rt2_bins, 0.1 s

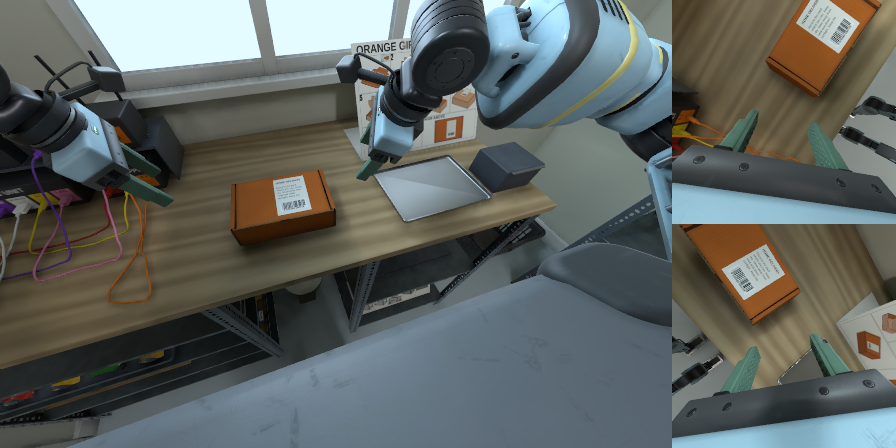R 507 -185 189, 41 16 -90, 85 -41 32, 70. L 554 182 182, 19 -27 -94, -95 -31 -10, 69. Base. Head -18 53. Camera 186 -23 448, 57 -19 -80, -31 -95 0

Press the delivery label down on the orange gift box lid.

1 128 128 128 128 128 128 93 128 128 128 128 128 128 94 128 128 128 128 128
